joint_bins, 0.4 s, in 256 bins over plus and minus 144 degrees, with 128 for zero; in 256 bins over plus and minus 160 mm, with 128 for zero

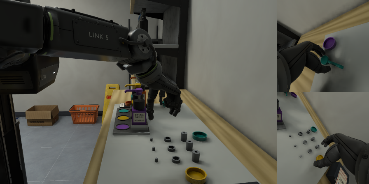R joints 119 74 -122 116 80 -48 24, 501 -290 1034, 0 0 -100, 93 38 0, 59, tips 13 3 104, 20 75 105, 5 75 105, -8 33 55, -18 32 50. L joints 92 33 -122 74 58 -59 97, 651 273 894, 0 0 -100, -79 -61 0, 42, tips 12 -12 105, 20 -66 106, 5 -67 106, -8 -34 55, -18 -32 50. Torso joints 749. Base. Camera 379 -780 1217, 11 96 -24, 99 -11 0

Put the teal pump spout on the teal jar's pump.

128 128 128 128 128 128 128 189 128 128 128 128 128 128 128 128 128 128 128 128 128 128 128 128 128 128 128 128 128 128 94 128 123 128 128 133 128 128 133 128 128 128 128 128 128 128 128 128 128 128
